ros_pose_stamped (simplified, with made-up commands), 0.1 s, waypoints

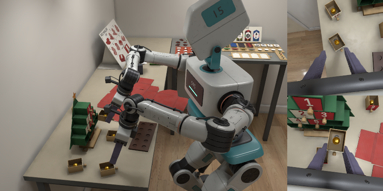R 532 -76 898, 40 -21 -89, -44 -90 1, 46. L 544 204 905, 32 -12 -94, -35 -94 0, 56. Base. Camera 587 1027 1649, -17 -85 -50, -98 21 -3
right_pose: {position: {x: 0.5319, y: -0.0756, z: 0.8977}, orientation: {x: 0.948, y: -0.219, z: 0.225, w: 0.056}}
right_gripper: {position: 0.0457}
left_pose: {position: {x: 0.5438, y: 0.2037, z: 0.9052}, orientation: {x: 0.970, y: -0.173, z: 0.170, w: 0.031}}
left_gripper: {position: 0.0558}
base: {forward: 0.0000, left: 0.0000, turn_left: 0.000}

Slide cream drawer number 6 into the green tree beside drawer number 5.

right_pose: {position: {x: 0.5464, y: -0.0711, z: 0.8987}, orientation: {x: 0.949, y: -0.213, z: 0.228, w: 0.052}}
right_gripper: {position: 0.0438}
left_pose: {position: {x: 0.5439, y: 0.2035, z: 0.9051}, orientation: {x: 0.969, y: -0.177, z: 0.169, w: 0.030}}
base: {forward: -0.0001, left: 0.0000, turn_left: 0.000}
